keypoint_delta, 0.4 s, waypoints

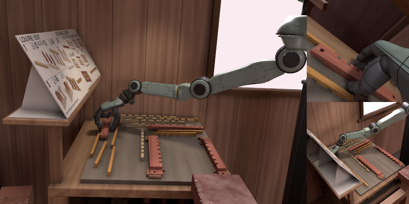R -225 544 1515, -14 99 -1, -99 -14 -7, 49, tips 20 22 149, 31 90 150, 8 90 150, -13 49 79. Base. Camera 592, 1 26 97, 100 -5 0

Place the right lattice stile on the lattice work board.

R500502500495500500505501501t500504500i500497500m500496500r500500500 B500500500
